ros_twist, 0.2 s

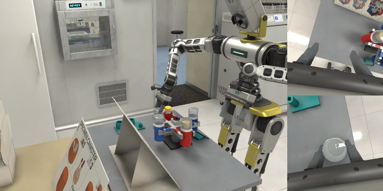R 420 -311 37, 42 -1 -91, -2 -100 0, 50. L 363 262 232, 42 2 -91, 6 -100 1, 80. Base. Camera 1055 1025 722, -35 -86 -36, -92 39 -3

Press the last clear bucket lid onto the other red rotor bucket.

right_twist: {linear: {x: 0.010, y: 0.045, z: 0.127}, angular: {x: -0.04, y: 0.01, z: 0.09}}
right_gripper: {position: 0.040}
left_twist: {linear: {x: 0.000, y: 0.000, z: 0.000}, angular: {x: 0.00, y: 0.00, z: 0.00}}
left_gripper: {position: 0.080}
cmd_vel: {linear: {x: 0.000, y: 0.000}, angular: {z: 0.00}}
